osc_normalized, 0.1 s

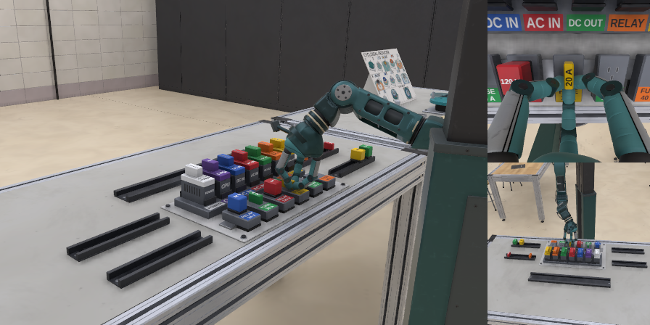R 120 391 844, 10 20 -98, 61 -79 -10, 3, tips 0 -12 150, 11 6 151, -4 2 148. Base. Camera -934 197 1245, 91 28 -31, 30 -95 2

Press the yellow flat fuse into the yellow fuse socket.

[-0.001, 0.000, 0.011, 0.000, 0.000, 0.000, 0.62, 0.000, -0.062, 0.056, 0.069, 0.041, 0.097, -0.059, 0.034, 0.084, 0.000, 0.000, 0.000]
